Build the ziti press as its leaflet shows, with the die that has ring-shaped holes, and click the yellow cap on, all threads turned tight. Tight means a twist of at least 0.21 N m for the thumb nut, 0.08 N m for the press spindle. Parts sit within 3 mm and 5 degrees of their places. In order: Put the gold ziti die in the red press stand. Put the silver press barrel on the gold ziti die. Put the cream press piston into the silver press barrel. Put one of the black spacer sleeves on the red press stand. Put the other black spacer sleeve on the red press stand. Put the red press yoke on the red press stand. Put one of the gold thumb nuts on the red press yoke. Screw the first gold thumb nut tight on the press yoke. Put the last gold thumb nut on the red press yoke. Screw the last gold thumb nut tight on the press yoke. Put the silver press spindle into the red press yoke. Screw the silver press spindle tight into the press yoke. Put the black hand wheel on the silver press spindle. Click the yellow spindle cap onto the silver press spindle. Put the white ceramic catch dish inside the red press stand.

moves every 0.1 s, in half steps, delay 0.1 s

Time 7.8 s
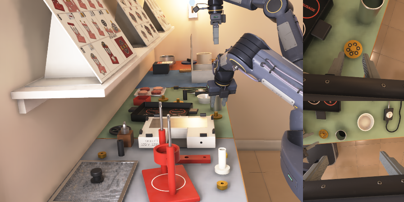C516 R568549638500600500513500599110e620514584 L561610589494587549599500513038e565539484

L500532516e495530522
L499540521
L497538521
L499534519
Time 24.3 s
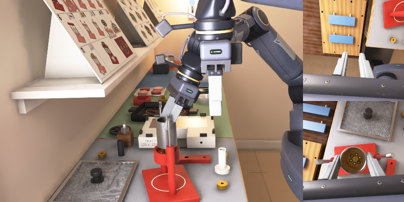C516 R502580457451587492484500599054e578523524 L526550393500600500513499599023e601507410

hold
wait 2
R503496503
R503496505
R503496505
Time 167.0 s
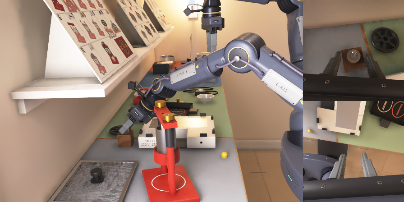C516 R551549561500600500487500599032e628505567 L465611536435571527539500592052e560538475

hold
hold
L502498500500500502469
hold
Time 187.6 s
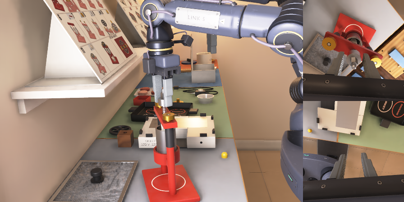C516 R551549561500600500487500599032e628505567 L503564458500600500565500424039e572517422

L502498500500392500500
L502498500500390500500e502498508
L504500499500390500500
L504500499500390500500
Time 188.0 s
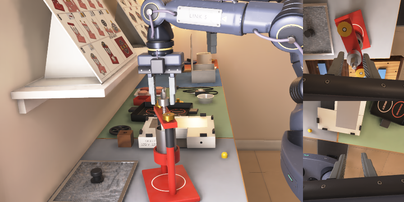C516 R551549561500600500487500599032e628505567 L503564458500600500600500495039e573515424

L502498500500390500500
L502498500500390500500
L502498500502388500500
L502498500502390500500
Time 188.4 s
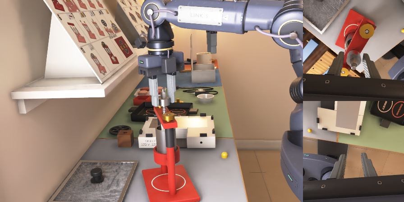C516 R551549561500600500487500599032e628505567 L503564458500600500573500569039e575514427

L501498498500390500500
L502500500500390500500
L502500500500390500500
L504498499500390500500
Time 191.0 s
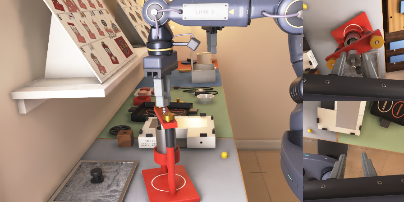C516 R551549561500600500487500599032e628505567 L503564458500600500458500409029e580510441

hold
L501498498500510500500
L501498498500550500500
L501498498500588500500
L501500498500608500500
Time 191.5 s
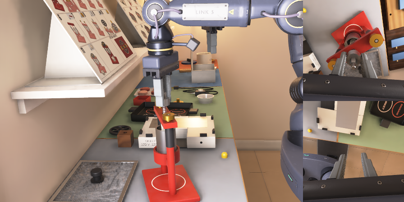C516 R551549561500600500487500599032e628505567 L503565458500600500438500422029e579510440

L501500498500612500500
L501500498500614500500
L501500498500610502500
L501500498500612502500
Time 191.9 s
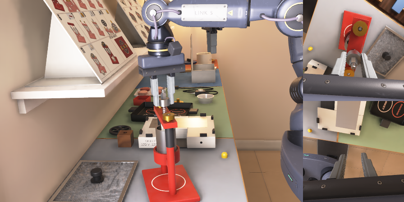C516 R551549561500600500487500599032e628505567 L503565458500600500400500492029e578511436

L501500498500610500500e490506478
L501500498500614500500
L501500498500612502500
L500500498500610502500
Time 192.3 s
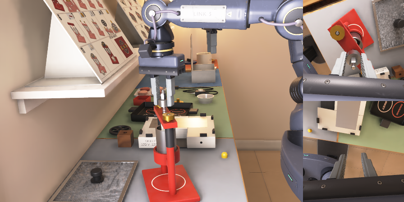C516 R551549561500600500487500599032e628505567 L503565458500600500425500566029e577512432

L500500498500612500500
L500500498500610500500
L500500498500612502500
L500500498500610502500
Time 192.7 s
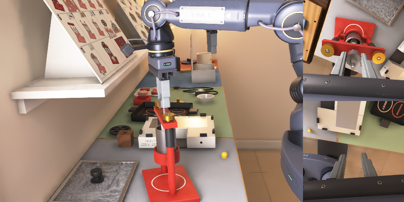C516 R551549561500600500487500599032e628505567 L503565458500600500497500600029e576513429

L500500498500610502500
L500500498500612500500
L500500500500612500500
L500500500500608502500
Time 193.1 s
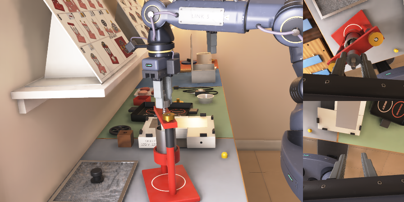C516 R551549561500600500487500599032e628505567 L503566458500600500571500571029e574514426

L500500500500608502500
L500500500500610500500
L500500500500612500500
L502500500500612502500
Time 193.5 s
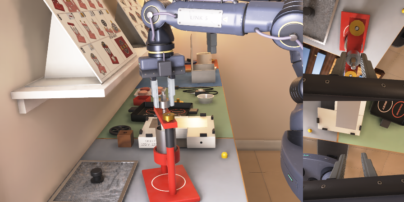C516 R551549561500600500487500599032e628505567 L503566458500600500600500498029e573516423

L502500500500610500500
L502500500500612500500
L502500500502610500500
L502500500500610500500
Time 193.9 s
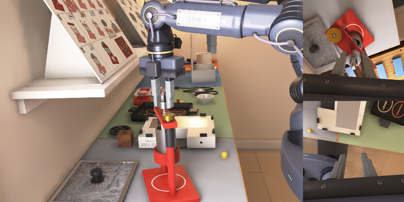C516 R551549561500600500487500599032e628505567 L503566458500600500567500426029e572517421

L502500500500608500500
L502500500500610500500e488516484
L502500500500602500500
L502498500500560500500
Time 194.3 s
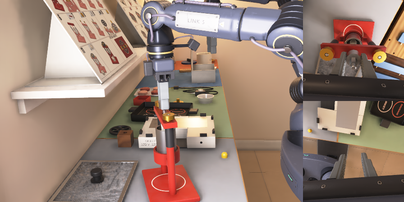C516 R551549561500600500487500599032e628505567 L503567458500600500494500400029e570520418

hold
L501498498500502500500
hold
L501498498500500500510
hold
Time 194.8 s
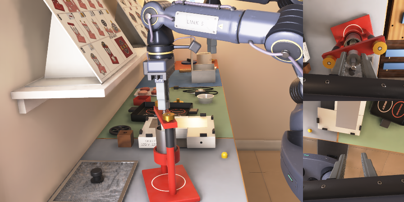C516 R551549561500600500487500599032e628505567 L503567458500600500476500403029e569520418

hold
hold
hold
hold
L502498501500490500500
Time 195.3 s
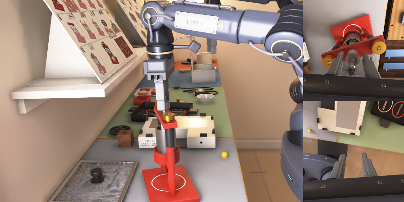C516 R551549561500600500487500599032e628505567 L503567457500600500476500403039e569520418

L502498501500450500500
L502498501500412500500
L504498499500392500500
L503498497500388502500
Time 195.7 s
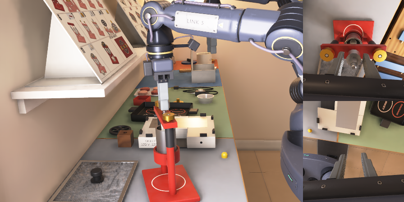C516 R551549561500600500487500599032e628505567 L503567458500600500530500404039e571519419

L502498500500390502500
L502500500500390500500
L502500500500390500500
L502498500500390500500
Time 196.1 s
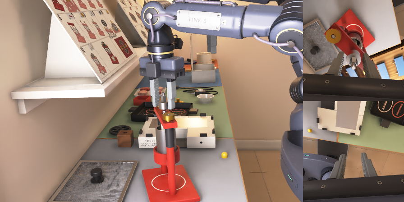C516 R551549561500600500487500599032e628505567 L503567457500600500590500456039e573516422

L502498500500390500500
L502498500500390500500
L502498500500390500500
L504498499500388500500
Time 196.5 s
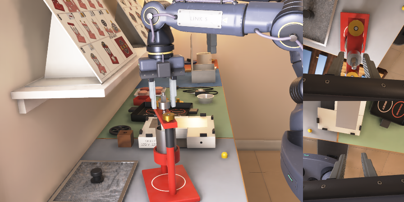C516 R551549561500600500487500599032e628505567 L503567458500600500594500535039e574515425

L504498499500392500500
L502498500500388500500
L502498500500390500500
L502500500500390500500
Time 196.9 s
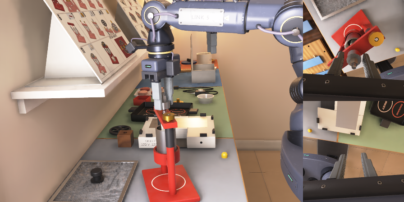C516 R551549561500600500487500599032e628505567 L503566458500600500540500592039e575513428

L502500500500388502500
L502498500500392502500
L504498499500388500500
L501498498500390500500e500498508
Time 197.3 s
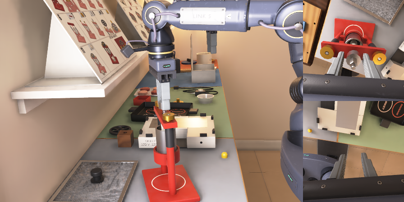C516 R551549561500600500487500599032e628505567 L503566457500600500460500592039e577512431

L502500500502392500500
L501500498500392500500
L502498500500390500500
L502498501500392500500
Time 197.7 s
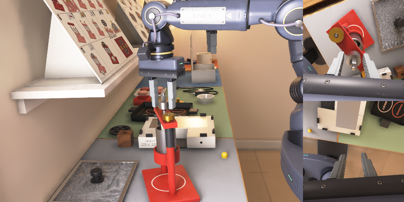C516 R551549561500600500487500599032e628505567 L503567457500600500406500534039e578511434

L502498500500392502500
L502498500500388502500
L504498499500390500500
L504500499500388500500
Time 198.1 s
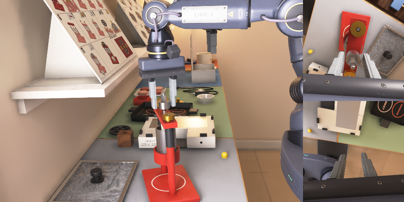C516 R551549561500600500487500599032e628505567 L503566458500600500410500457039e579510437

L501498498500388500500
L502498500500400500500
L502498500500440500500
hold
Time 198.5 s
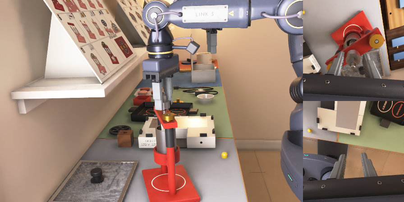C516 R551549561500600500487500599032e628505567 L503566458500600500456500410039e580510441

hold
L502500500500500500486
hold
hold
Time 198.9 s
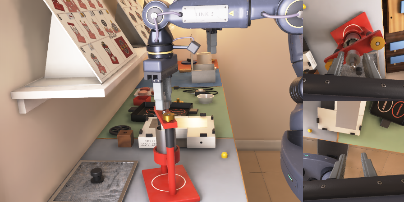C516 R551549561500600500487500599032e628505567 L503567458500600500458500409030e580510441

hold
hold
L501498498500528500500
L501500498500572500500
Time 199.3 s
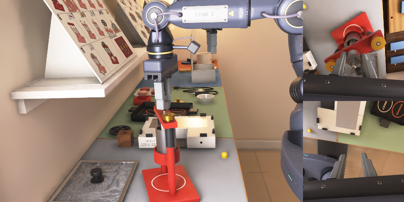C516 R551549561500600500487500599032e628505567 L503567458500600500451500413029e579510440

L501500498500602502500
L501500498500608500500
L501500498500610500500
L501500498500610500500
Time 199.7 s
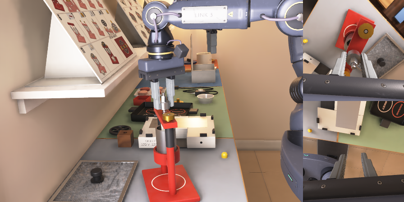C516 R551549561500600500487500599032e628505567 L503567458500600500404500472029e579511437

L501500498500610500500
L501500498500612500500
L501500498500612500500
L501500498500610500500
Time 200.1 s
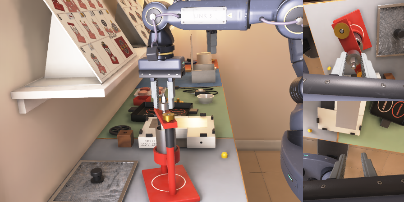C516 R551549561500600500487500599032e628505567 L503567458500600500414500551029e578511433

L501500498500608500500
L501500498500610500500
L501500498500610500500
L501500498500610500500
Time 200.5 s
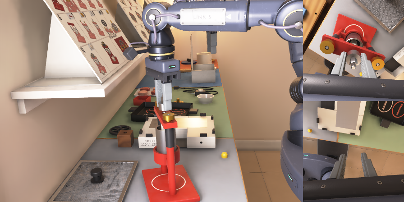C516 R551549561500600500487500599032e628505567 L503567458500600500476500597029e577512430

L500500498500612500500
L500500498500610500500
L500500498500610500500
L500500498500612500500
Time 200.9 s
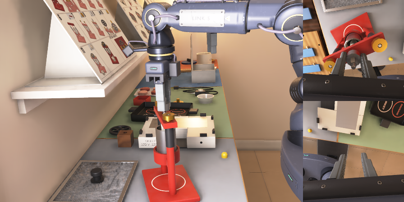C516 R551549561500600500487500599032e628505567 L503568458500600500554500584029e575513427

L500500498500612500500
L501500498500612500500
L501500498500608500500
L501500498500610500500e489512482
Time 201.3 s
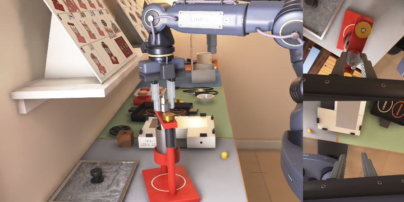C516 R551549561500600500487500599032e628505567 L503568458500600500598500518029e574515424

L502500500500610500500
L502500500500612500500
L502500500500610500500
L502500500500610500500
